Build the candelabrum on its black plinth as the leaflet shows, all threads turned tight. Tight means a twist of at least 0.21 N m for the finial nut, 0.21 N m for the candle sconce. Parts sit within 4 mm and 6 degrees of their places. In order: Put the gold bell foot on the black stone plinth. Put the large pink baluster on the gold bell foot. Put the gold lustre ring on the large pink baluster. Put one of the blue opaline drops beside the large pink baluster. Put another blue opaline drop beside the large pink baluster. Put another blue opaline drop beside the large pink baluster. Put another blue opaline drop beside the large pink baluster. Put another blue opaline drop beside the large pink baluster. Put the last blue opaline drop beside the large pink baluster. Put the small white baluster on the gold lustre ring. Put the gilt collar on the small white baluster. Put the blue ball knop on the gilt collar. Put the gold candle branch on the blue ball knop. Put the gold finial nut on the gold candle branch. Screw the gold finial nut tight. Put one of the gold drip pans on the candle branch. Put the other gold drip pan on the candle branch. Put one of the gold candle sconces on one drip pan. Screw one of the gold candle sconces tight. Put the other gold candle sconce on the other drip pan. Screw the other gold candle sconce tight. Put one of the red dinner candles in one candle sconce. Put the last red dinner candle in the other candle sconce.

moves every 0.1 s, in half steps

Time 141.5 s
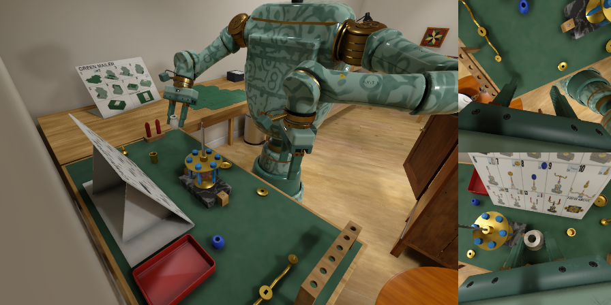C534 R456587424481587455407499536037e451566516 L540587364498600500493500600066e612530351

R572440456496490500500e495488428
R570440459494490502500e496484426
R570440459492490502500e499482428
R566444461492492500500e503478432
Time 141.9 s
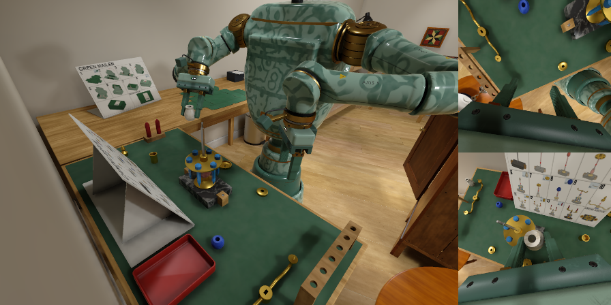C534 R472574414483584449404498529037e450563500 L540587364499600500493500600066e612530351

R556450465492492500500e503478440
R537466478e502486460
R521482489498498500500
R510492496498498500500
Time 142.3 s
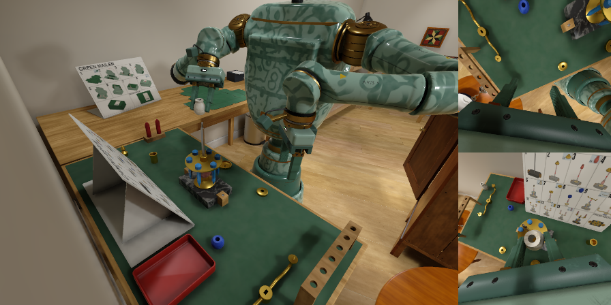C534 R479568410484583446404499526037e451559490 L540587364498600500493500600066e612530351

hold
hold
hold
R500498500
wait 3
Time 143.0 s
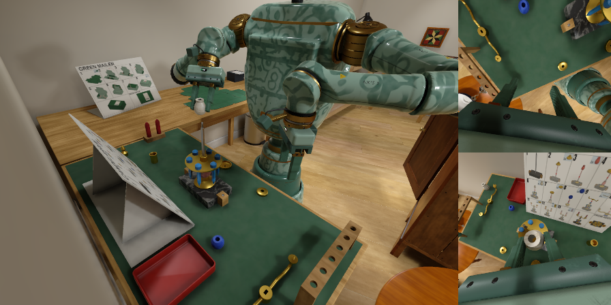C534 R479568410485583446403499526037e451559490 L540587364498600500493500600066e613530351

R507500474500500502500
R512502449498502502500
R511504447
R508508462
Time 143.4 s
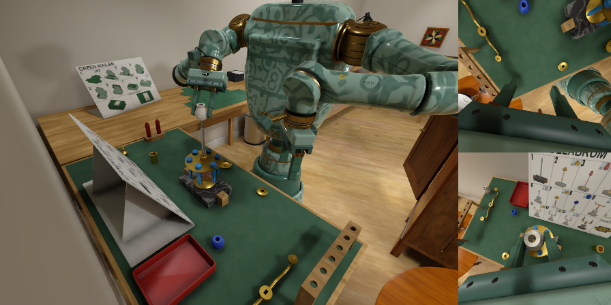C534 R481569400483582446404498527037e454559483 L540587364498600500493500600066e612530351

R505514480
R502518494
R502512500
R500504502
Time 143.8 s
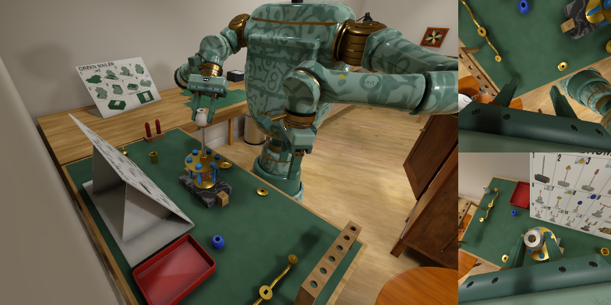C534 R481572398483582445404498527037e456561482 L540587364498600500493500600066e612530351

hold
hold
R500522500
R500546500e517534517
